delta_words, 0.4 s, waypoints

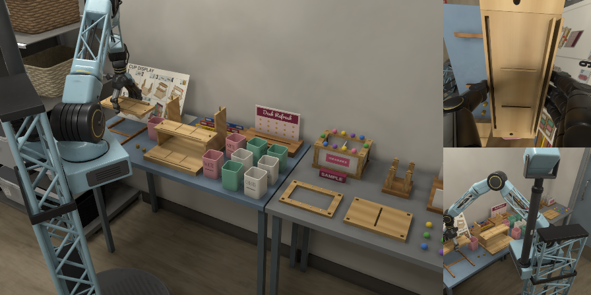R -522 879 1889, 0 100 0, 52 0 86, 104, tips 0 -65 176, 30 62 178, 0 62 178, -30 62 178. Base. Camera 1020, -2 52 85, 100 3 0

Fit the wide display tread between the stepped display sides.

R right 84 up 112 near 38 tipaway 0 close 15t500529498i500484500m500483500r500484500 B500500500
